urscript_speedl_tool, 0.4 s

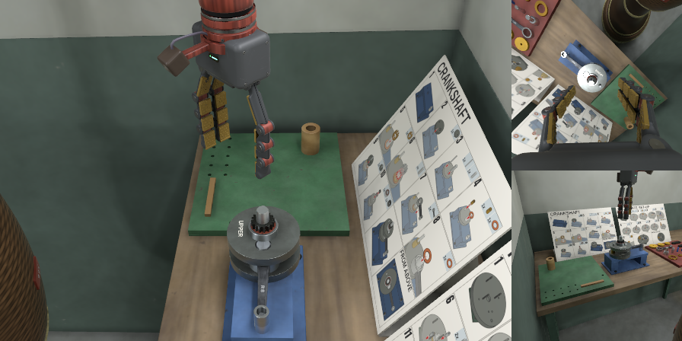R -43 448 581, -1 100 -1, -66 0 76, 90. Camera 743, -3 64 77, 100 4 0

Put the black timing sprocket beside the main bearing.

halt
